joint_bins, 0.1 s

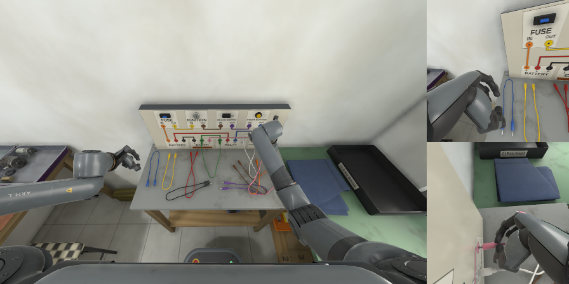R joints 23 13 -11 79 3 -91 144, 641 -277 78, 55 29 -78, -39 -74 -55, 0, tips 15 38 107, 24 53 109, 6 45 64, -14 43 56. L joints 45 106 -89 133 17 -35 130, 468 329 167, 12 -36 -93, -82 -57 12, 10, tips 17 -28 107, 26 -65 109, 6 -44 75, -13 -40 67. Torso joints 747. Base. Head 0 49. Camera 127 0 699, 66 0 -75, 0 -100 0

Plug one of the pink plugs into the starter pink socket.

131 128 128 124 128 129 128 0 128 128 128 128 128 128 128 128 128 128 128 128 128 128 128 128 128 128 128 26 128 128 128 128 128 128 128 128 128 128 128 128 128 128 128 128 128 128
